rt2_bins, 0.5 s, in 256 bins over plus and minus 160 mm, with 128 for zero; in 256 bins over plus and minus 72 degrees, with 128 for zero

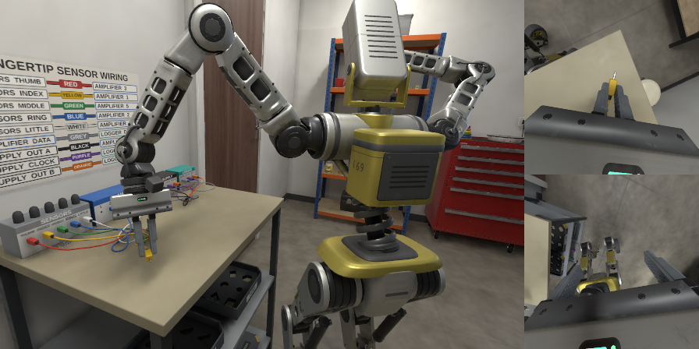R 290 -180 352, 0 0 -100, 0 -100 0, 110. L -74 554 81, -30 -11 -95, -33 94 0, 12. Base. Camera -596 425 388, 94 -20 -27, -20 -98 4

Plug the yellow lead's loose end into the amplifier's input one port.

0 128 128 129 128 128 128 0 130 129 132 128 128 125 255 128 128 128
